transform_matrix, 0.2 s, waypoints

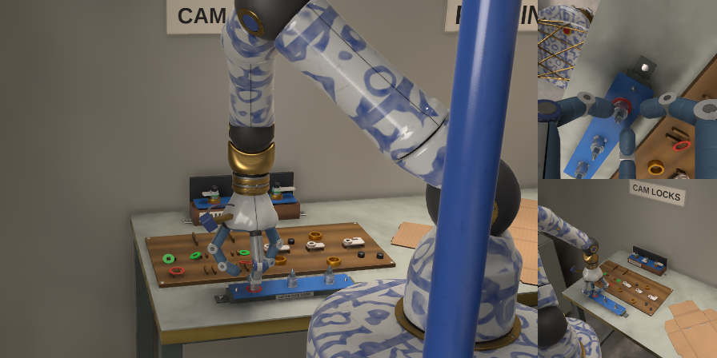R 442 69 27, -6 3 -100, 94 -34 -7, 31, tips 0 -24 133, 20 11 133, -20 12 132. Base. Camera -553 733 621, 77 -54 -33, -56 -83 3
matrix: 0.338 0.939 -0.061 0.442 0.941 -0.337 0.028 0.069 0.006 -0.066 -0.998 0.027; gripper: 0.031; thumb: 0.000 -0.024 0.133; index: 0.020 0.011 0.133; middle: -0.020 0.012 0.132
base: 0.000 0.000 0.000

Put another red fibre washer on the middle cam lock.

matrix: 0.338 0.940 -0.044 0.477 0.941 -0.337 0.021 0.092 0.005 -0.049 -0.999 0.037; gripper: 0.032; index: 0.021 0.012 0.133; middle: -0.021 0.012 0.132
